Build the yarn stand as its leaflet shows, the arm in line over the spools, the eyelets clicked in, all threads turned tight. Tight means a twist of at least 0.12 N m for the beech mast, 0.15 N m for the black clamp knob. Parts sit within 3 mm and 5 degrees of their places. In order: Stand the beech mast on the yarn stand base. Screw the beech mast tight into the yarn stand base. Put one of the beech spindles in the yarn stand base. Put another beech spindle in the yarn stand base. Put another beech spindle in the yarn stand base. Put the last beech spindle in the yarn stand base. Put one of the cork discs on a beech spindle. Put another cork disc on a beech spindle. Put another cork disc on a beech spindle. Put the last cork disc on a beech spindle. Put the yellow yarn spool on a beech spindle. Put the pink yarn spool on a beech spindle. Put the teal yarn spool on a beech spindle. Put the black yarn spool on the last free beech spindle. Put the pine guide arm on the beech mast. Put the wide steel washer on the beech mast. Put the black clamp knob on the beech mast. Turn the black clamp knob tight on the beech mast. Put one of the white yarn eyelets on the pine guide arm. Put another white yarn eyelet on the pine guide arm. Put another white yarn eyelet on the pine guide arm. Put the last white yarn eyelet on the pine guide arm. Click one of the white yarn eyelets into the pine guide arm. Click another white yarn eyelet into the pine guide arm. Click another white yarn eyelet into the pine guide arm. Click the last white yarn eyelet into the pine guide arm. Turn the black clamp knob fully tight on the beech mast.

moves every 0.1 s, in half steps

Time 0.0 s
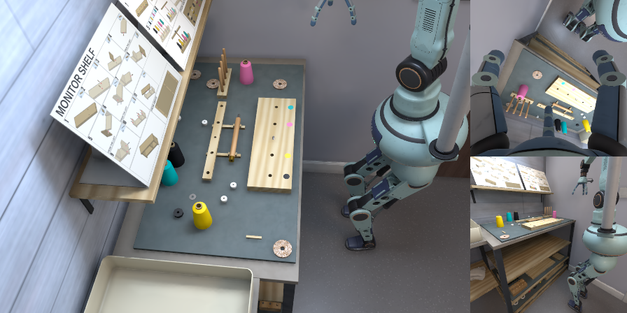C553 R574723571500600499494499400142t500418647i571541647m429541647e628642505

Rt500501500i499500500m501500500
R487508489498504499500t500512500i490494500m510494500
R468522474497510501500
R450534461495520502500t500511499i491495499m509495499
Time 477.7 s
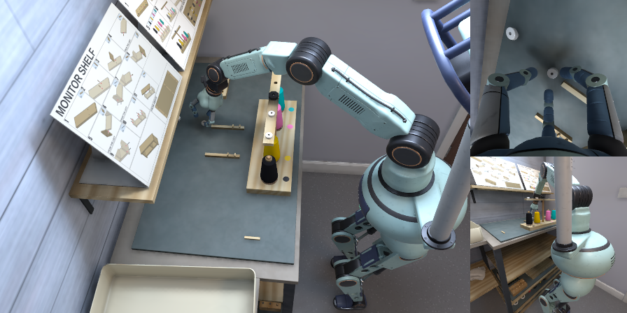C553 R450788515465593505592535486043t500471646i525515646m474515646e539690470

R487526505
R489528504
R492524503
R493518501
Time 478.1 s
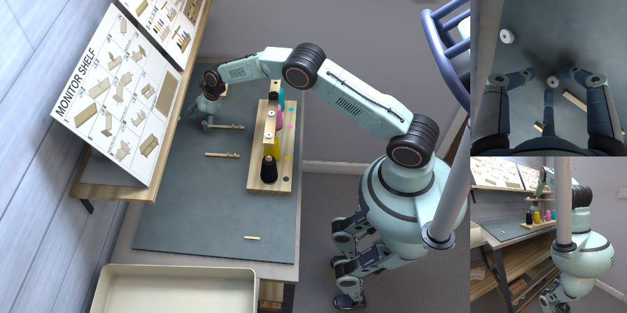C553 R448794515465594505593535486043t500471646i525515646m474515646e536695471

hold
hold
hold
Rt500511500i490494500m509495500
hold
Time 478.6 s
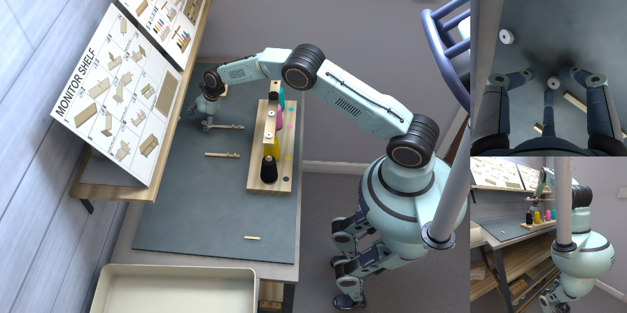C553 R448794515465593505592535486040t500473646i524514646m475514646e536696471

Rt500511500i490494500m509495500
Rt500501500i498499499m502499500
Rt500503499i495497498m505497498
Rt500506497i491495495m509495495
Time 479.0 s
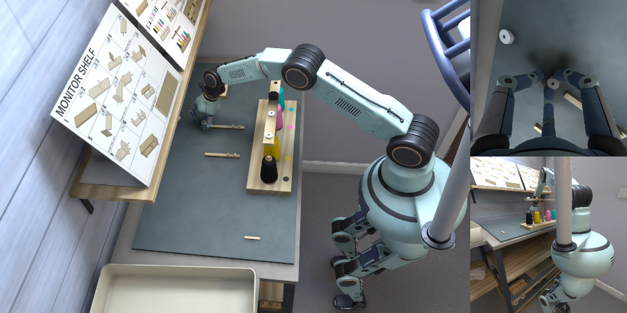C553 R448794515465593505592536486023t500481646i517509646m482510646e536696471

Rt500507497i490495495m510494495
Rt500506498i490496496m510495496
Ri490497496
hold
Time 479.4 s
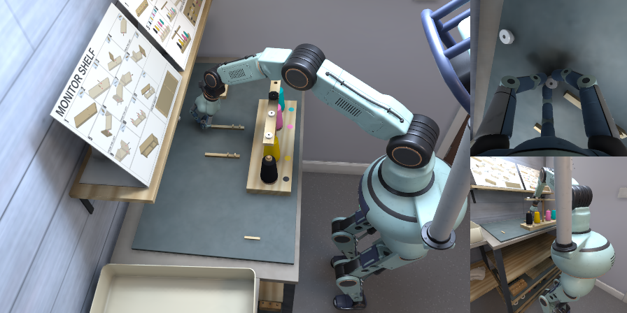C553 R448794515465593505592536486014t500488644i515505645m484506645e536696471

hold
hold
R500492500
R503478499i490499496
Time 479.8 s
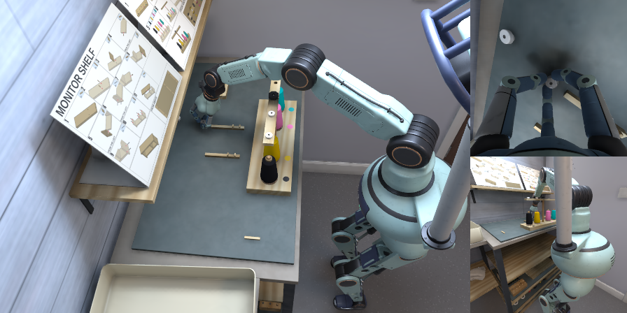C553 R448794515465593505592536486014t500488644i515505645m484506645e536696471

R512456497501500503500
R529432494500500504500
R546416491500500504500
R556414489501500503500
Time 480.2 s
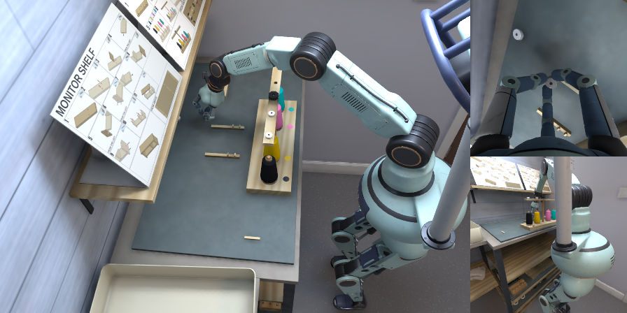C553 R454780514462592506591538486014t500489644i515505645m483506645e543683468

R563414488501498503500
R568416488501498503500
R571418485502500501500
R572422484
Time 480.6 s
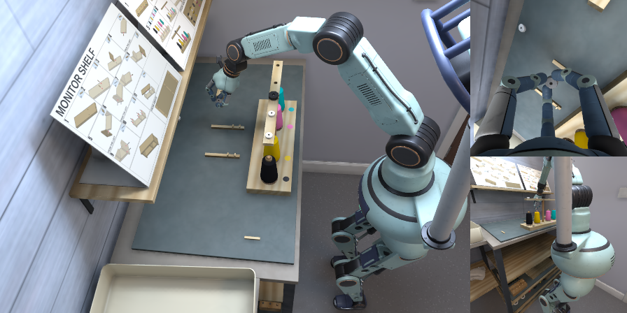C553 R468761512460591507590541487014t500489644i515505645m483506645e557665461

R576424485501500498500
R578428486
R580430485500500496500
R586432483
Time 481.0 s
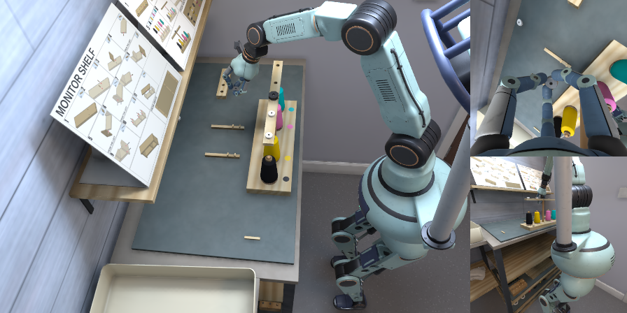C553 R486745509460591508591540487014t500489644i515505645m483506645e572653453

R588436483500498496500
R588442483501498494500
R593452482499500493500
R597462482496500494500
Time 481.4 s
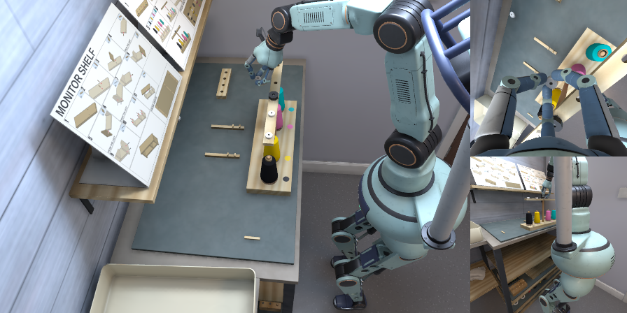C553 R506732505463592508592538488014t500489644i515505645m483506645e587645442

R587474484495500496500
R566492487495500496500
R539504492
R514504498
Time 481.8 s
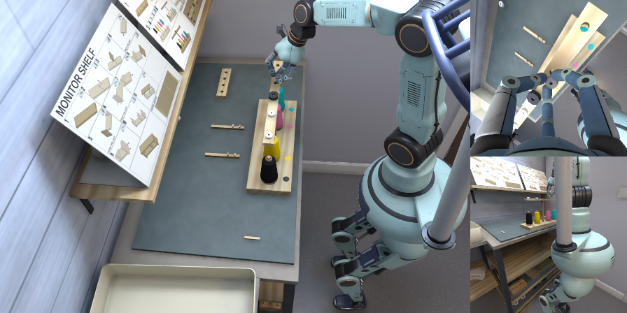C553 R520730502464593506592536487014t500489644i515505645m483506645e595643435

Ri490500496
hold
hold
R492504503m510497495
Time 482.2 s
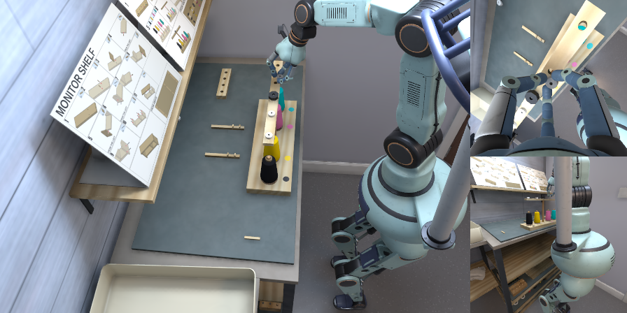C553 R521730502465594505593535487014t500489644i515506645m483506645e595643435

R484508506
R484512506i491499496
R489512504m510498496
R495510502m510499496
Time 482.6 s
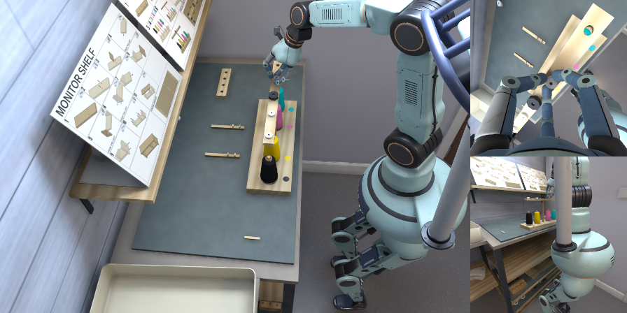C553 R518732503465594505593535487014t500489644i515506645m484506645e593643438

R498510499
R500510500
R500510500i490498496
hold
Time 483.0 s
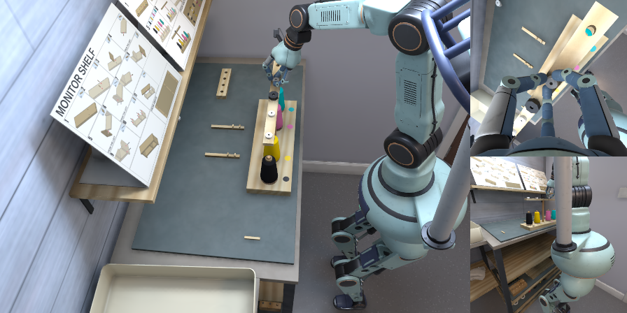C553 R518734503465594505593535487014t500489644i515506645m484506645e592643438

hold
hold
hold
Ri495499498m505499498
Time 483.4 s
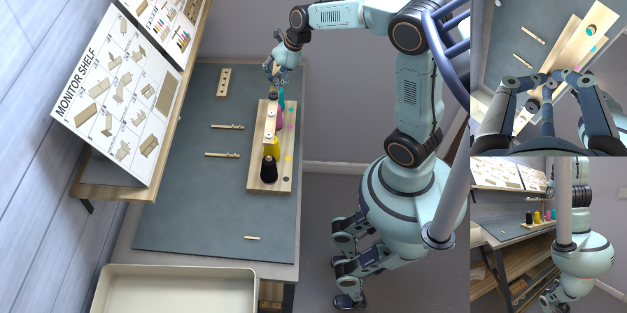C553 R518734503465594505593535487014t500489644i515505645m484506645e592643438

R502498501t500501500i499500500m500499500
R502496501t500498500i502501500m498501500
R503494499t500495500i504502500m497502500
R508480497t500488501i507505500m494505500
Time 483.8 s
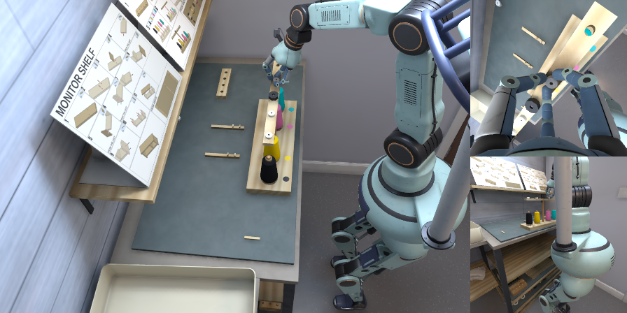C553 R518734503465594505593535487018t500487644i517506645m481507645e593643438

R512468497t500488502i507506501m494506501
R510468498t500491502i504505501m497505501
R500476500t500495502i502504501
R471488506500496500500
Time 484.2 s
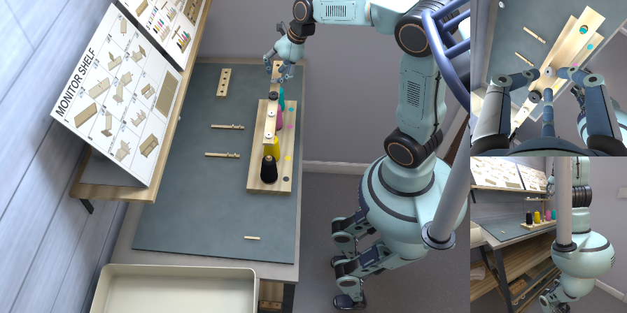C553 R520727503465593506593536487035t500475646i523512646m477513646e595643435

R442498510498492499500
R434502513498492499500
R442502510500494500500
R467500504
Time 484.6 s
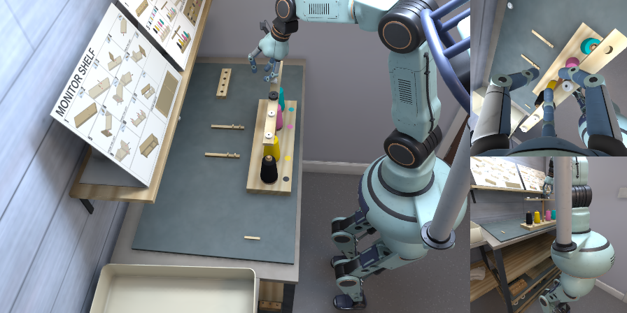C553 R507727505466594503594534492037t500474647i523513646m477513646e587645443

hold
hold
hold
hold
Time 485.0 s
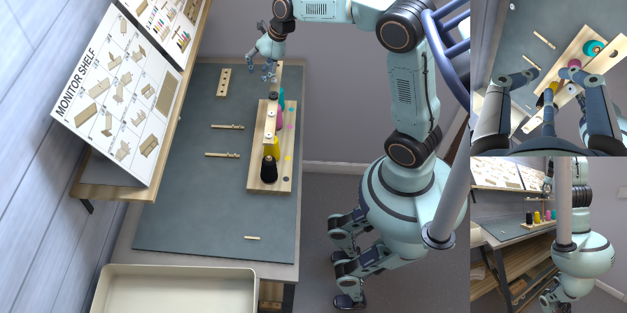C553 R506727505465594503593535492037t500474647i523513646m477513646e587645443

B500498500
B499492500
R499500502 B498484500
B497477499
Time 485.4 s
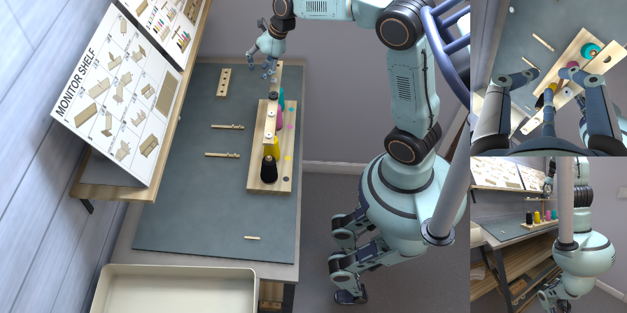C553 R506727507465594503593535492037t500474647i523513646m477513646e587645446

B497472499
B497470500
B497470500
B497474500
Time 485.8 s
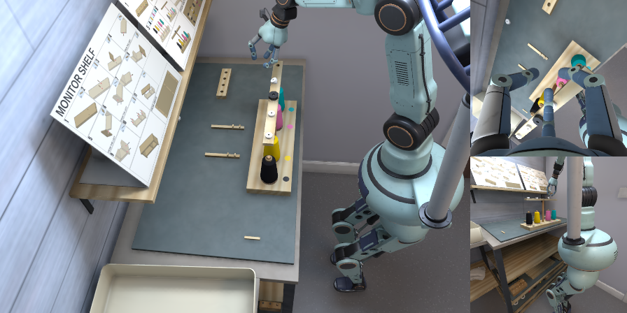C553 R509727523465594503593535492037t500474647i523513646m477513646e590645459

B498479500
B499486500
hold
hold
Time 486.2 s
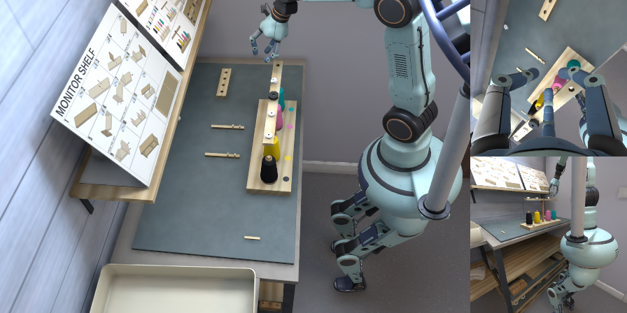C553 R510727528465594503593535492037t500474647i523513646m477513646e591645466

hold
hold
hold
hold
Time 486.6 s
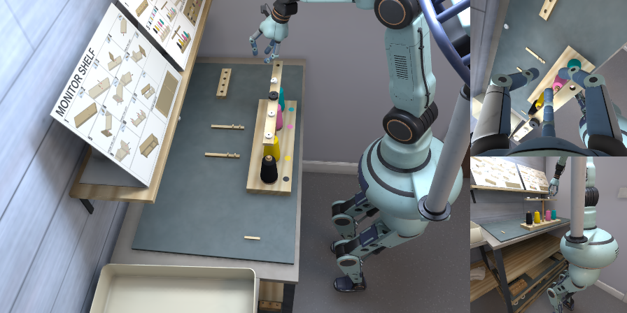C553 R510727527465594503593535492037t500474647i523513646m477513646e591645465

hold
hold
hold
R480516499t500497500i502501500m498501500
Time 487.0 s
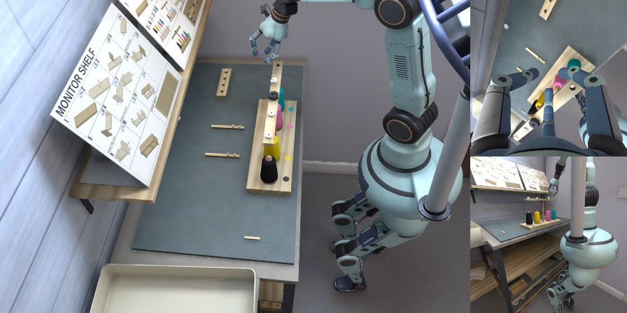C553 R509727527465594503593535492037t500474647i523513646m477513646e591645465

R456534499
R433548497501500503500
R422556496500502504500
R420560495500502504500
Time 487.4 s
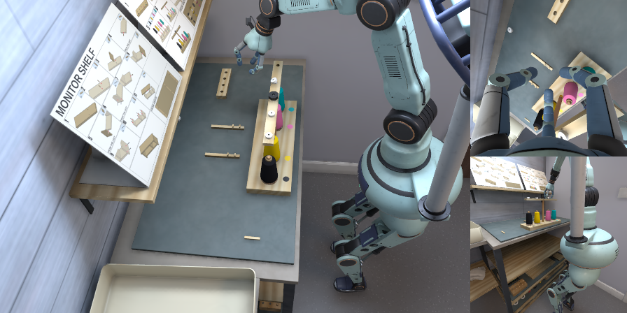C553 R496737526464593503593536491041t500471647i525514646m475514646e582649471

R420560495501502507500
R418562496502502510500
R415564497502502510500
R417560498500502509500
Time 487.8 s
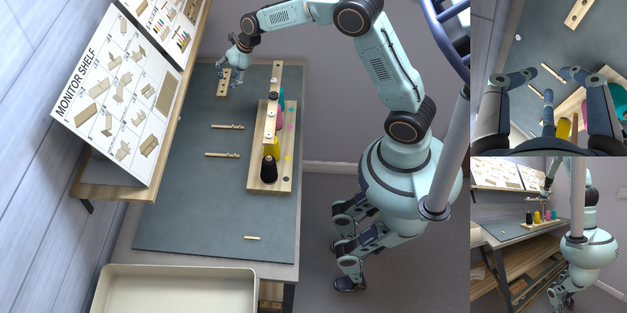C553 R476752525459591504591541490042t500471647i525514646m475514646e569657477

R417562498502502510500
R417562498502502510500
R418560496501502512500
R418562496503502512500
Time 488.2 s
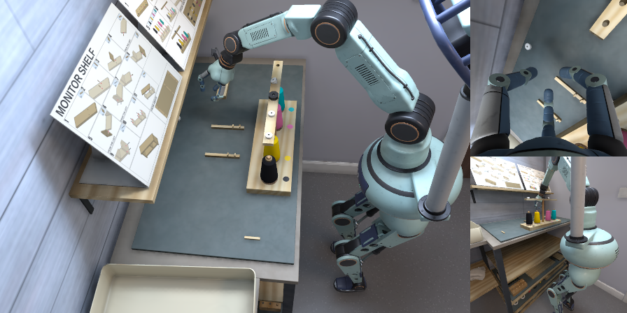C553 R458766524453588506588547489042t500471647i525514646m475514646e556668481

R418562496503502512500
R418562496501502512500
R418562496501502512500
R419562497501502512500
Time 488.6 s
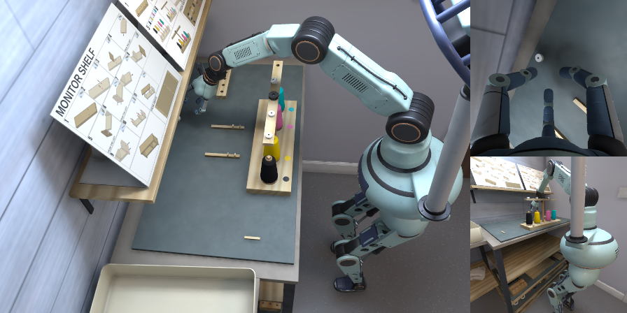C553 R440780523447584507584554488042t500471647i525514646m475514646e543683484

R423558499502502510500
R437548501501502507500
R454536503
R474518503
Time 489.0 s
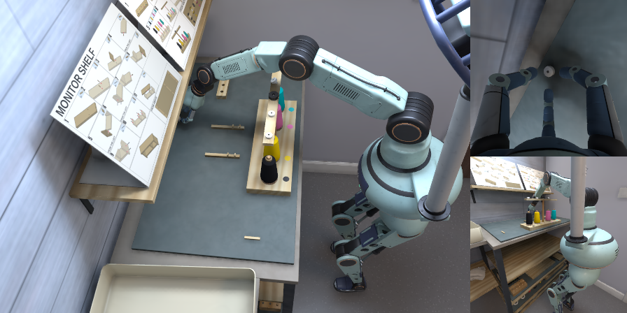C553 R427789523444583508582556488042t500471647i525514646m475514646e535699486

R492504503501500503500
hold
hold
R488512503
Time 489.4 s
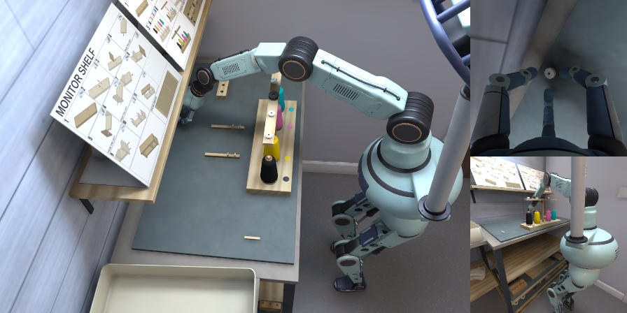C553 R427790523443582508581557488042t500471647i525514646m475514646e534700486

R473522505
R474522503
R483514503
R493506501
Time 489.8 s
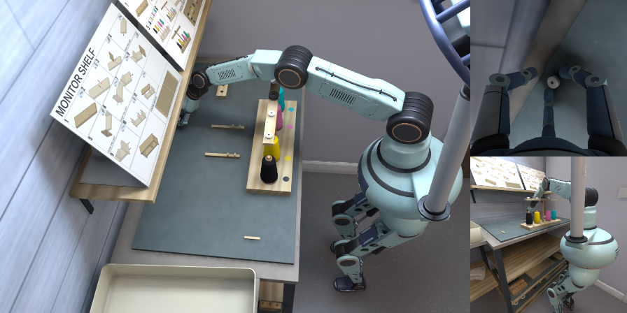C553 R422794524444582508581557488042t500471647i525514646m475514646e531709487

hold
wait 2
Rt500512500i490495500m509495500
hold
Rt500512500i490494500m510494500
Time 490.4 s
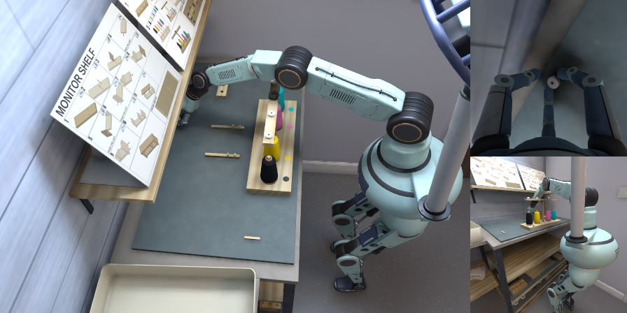C553 R422794524443582508581557488028t500479647i519511647m480511646e531709487

Ri495497500m504498500
Rt500501499i499499499m501500499
Rt500503498i494498497m505498497
R500494500t500506497i490496495m509495496
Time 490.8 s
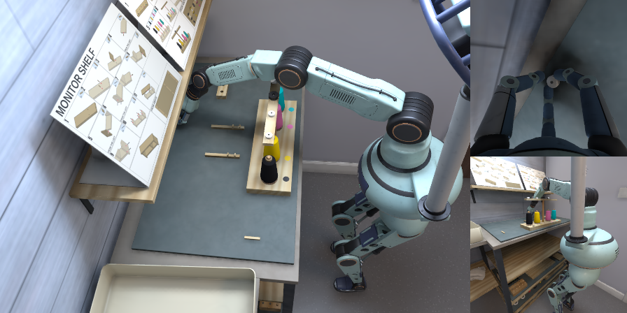C553 R422794524443582508581557488020t500484646i517508647m483509646e531709487

R500484500t500507497i489495495m511494495
R513472495
R538464490502498501500i490497495
R562456486
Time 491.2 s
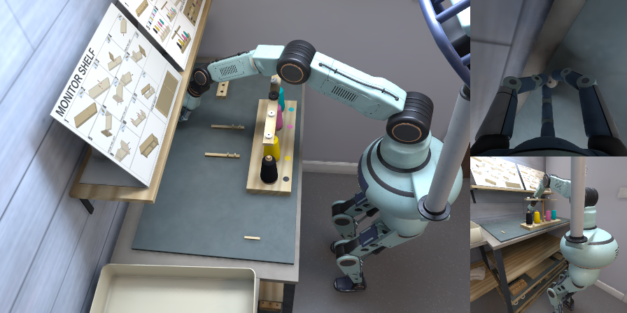C553 R425788523443582508581558489012t500491643i516505646m484505645e534701485

R581448484502498501500m510498496
R589446481500496500500
R591446482499498502500
R590444483
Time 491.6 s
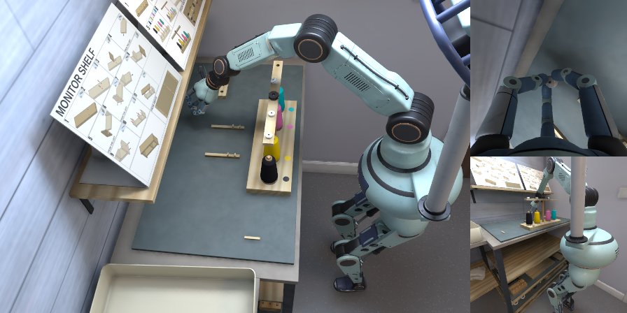C553 R444776519441580508580560490012t500491643i515505645m484505645e546678482

R591444486498500499500
R592442489496502498500
R592442489496504500500
R591440491496504500500
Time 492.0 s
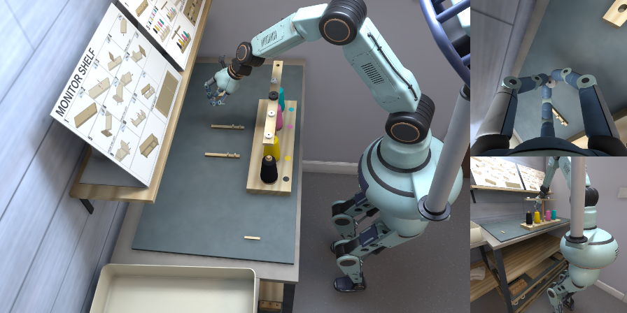C553 R464763517440580508579560488012t500491643i515505645m484505645e562661476

R588440493496506498500
R586440497496508498500
R588438498496508500500
R589438500496508500500
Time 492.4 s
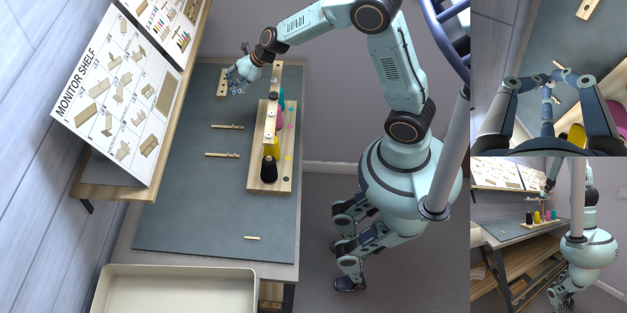C553 R484750516440580509578560482012t500491643i515505645m484505645e580650469

R588438502496510498500
R588438507495512497500
R587438508495514497500
R588442511500516496500
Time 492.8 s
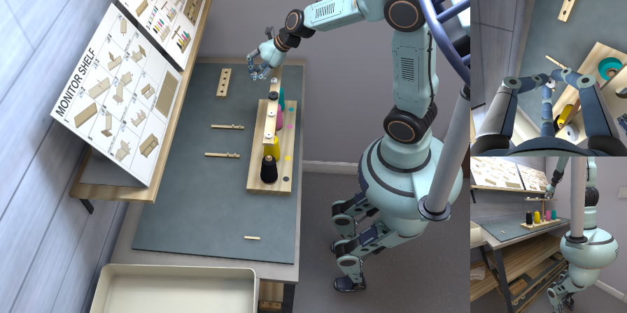C553 R503736517441580512576559473012t500491643i515505645m484505645e597643459

R591448513503516495500
R583466513503514493500
R564490511506512492500
R540504508507508495500
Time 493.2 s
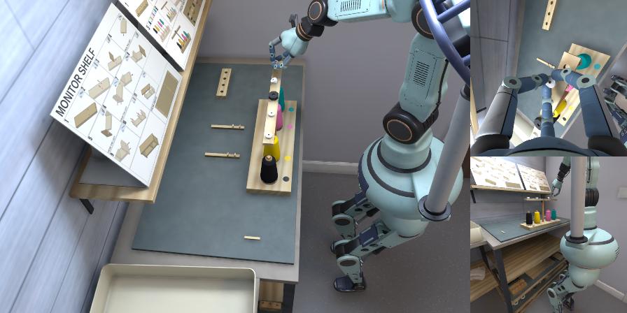C553 R521729520446582521575558467012t500491643i515505645m484505645e608642448

R516504503
R504500502501500498500
hold
hold
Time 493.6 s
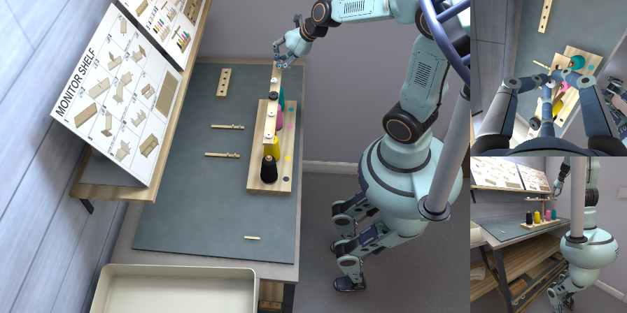C553 R523729520447582523575557467012t500491643i515505645m484505645e609641447

R498504508
R496508513
R496508518
R496508518
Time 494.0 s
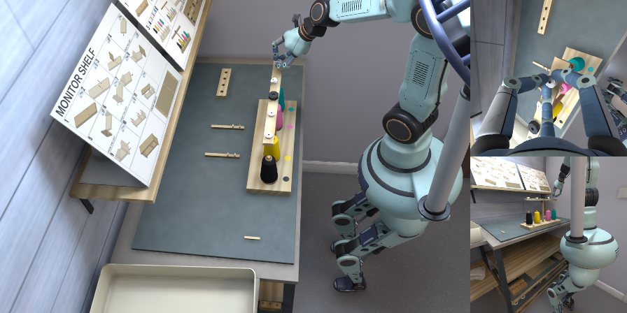C553 R522730522447582522575557467012t500491643i515505645m484505645e607642449

R495508515
R497510510
R500510504
R499510502
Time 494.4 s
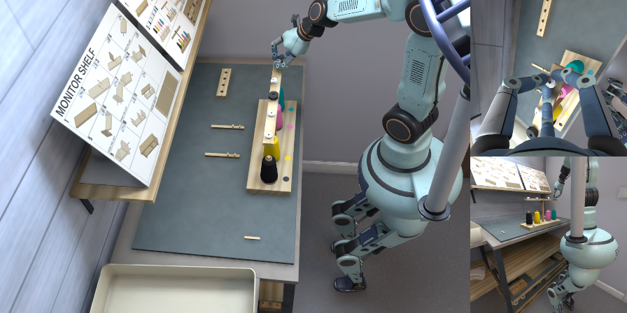C553 R522733525447582522575557467012t500491643i515505645m484505645e605642451

R500510500
R500510500
hold
hold
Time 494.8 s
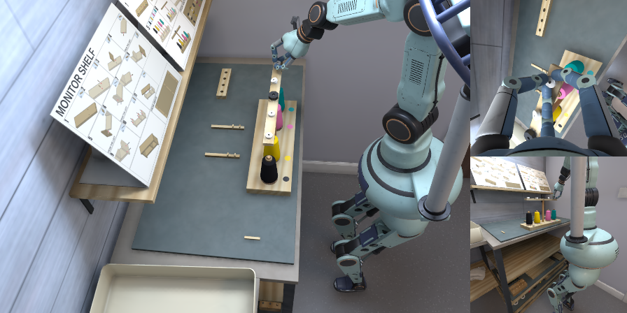C553 R522734525447582523575557467012t500491643i515505645m484505645e604642452

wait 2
Rt500499500i492499496m509499496
Rt500494502i497502499m504501499
R500502500t500489503i502505501m499505501
Rt500488503i504506502m497506501
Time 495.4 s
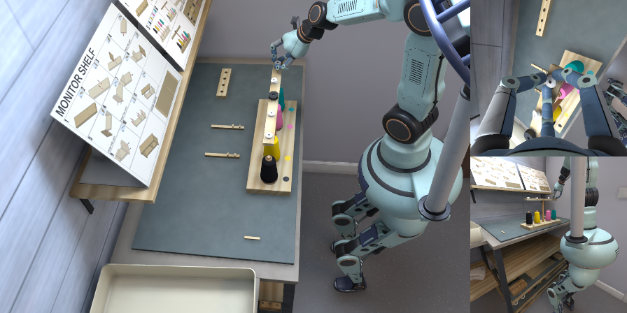C553 R522734525447582523575557467015t500488644i516506645m484506645e604642452

Ri504506501m497506501
Ri503506501m496506501
hold
Ri503505502m496505502
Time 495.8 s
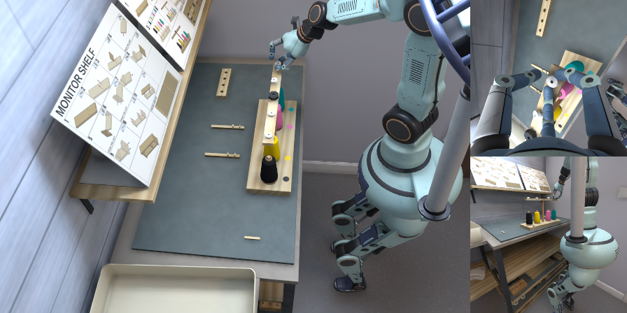C553 R522734525447582523575557467026t500478646i518509645m482509645e604642452

Ri503505502m496505502
Rm496505502
Ri503506502m496506502
Rt500491500i512511502m488511502
R501502498i514512502m486512502
R501502498t500493500i515512501m485512501
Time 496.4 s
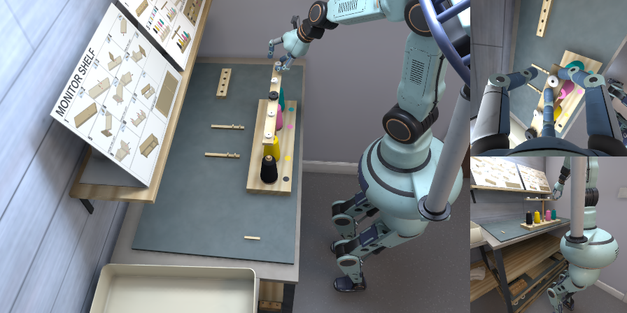C553 R522734525447582523575558467038t500471647i523513646m477513646e604642452

R501502498i512511501m487510501
R504496497i510509501m489509502
R508482497m492508502
R509476495499498497500i504506502
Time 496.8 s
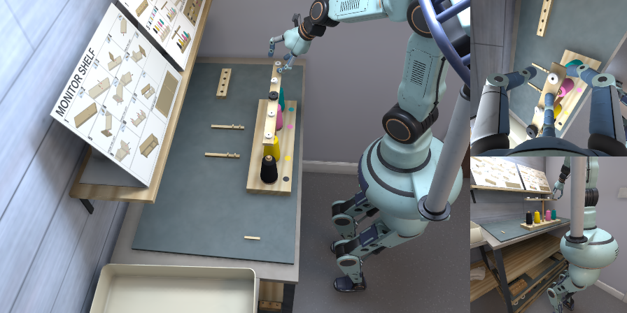C553 R523731525447582522575557467059t500469647i534522647m465522647e606642450

R507478495502496496500i495496500m503498500
R503486493503492493500i493493499m507494499
R499492488506484487500i493493499m508493499
R496494485508476484500
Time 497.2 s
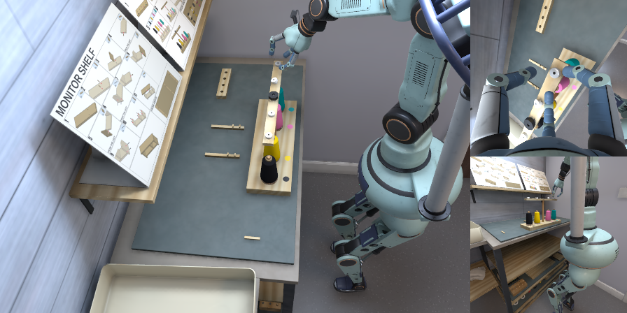C553 R524728523451584521581554474050t500469647i529517647m470518647e607642449

R495496482509472482500i498498500
R495498482508472479500
R494498484508472479500
R494498484507470481500
